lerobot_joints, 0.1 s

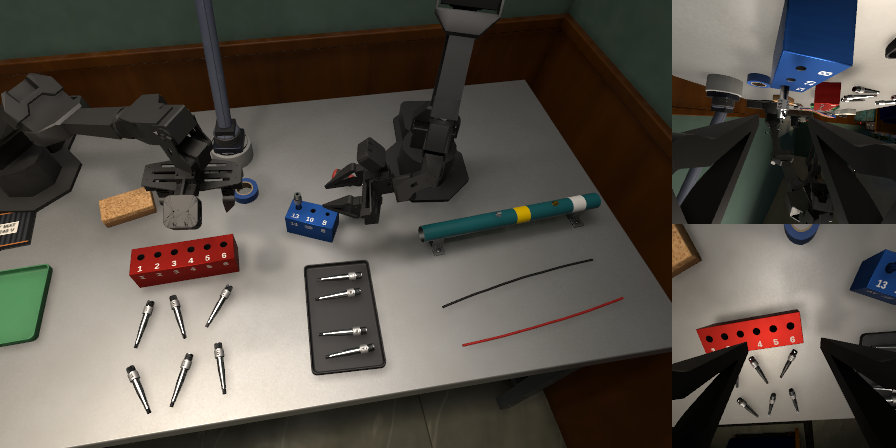R joints 64 49 22 1 112 62, 292 14 172, -4 -5 -100, -4 100 -5, 66. L joints 15 -8 152 82 68 -139, 218 234 109, -14 -91 -39, 99 -13 -5, 45. Camera 739 224 766, -56 3 -82, 4 100 1
{"right_j1.pos": 64.0, "right_j2.pos": 49.0, "right_j3.pos": 22.5, "right_j4.pos": 1.2, "right_j5.pos": 112.2, "right_j6.pos": 62.2, "right_grip.pos": 100, "left_j1.pos": 15.2, "left_j2.pos": -7.6, "left_j3.pos": 152.3, "left_j4.pos": 81.5, "left_j5.pos": 67.6, "left_j6.pos": -138.8, "left_grip.pos": 69}

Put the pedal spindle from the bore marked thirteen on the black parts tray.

{"right_j1.pos": 64.0, "right_j2.pos": 49.0, "right_j3.pos": 22.5, "right_j4.pos": 1.2, "right_j5.pos": 112.2, "right_j6.pos": 62.2, "right_grip.pos": 100, "left_j1.pos": 16.3, "left_j2.pos": -4.2, "left_j3.pos": 151.6, "left_j4.pos": 83.2, "left_j5.pos": 69.0, "left_j6.pos": -144.1, "left_grip.pos": 69}
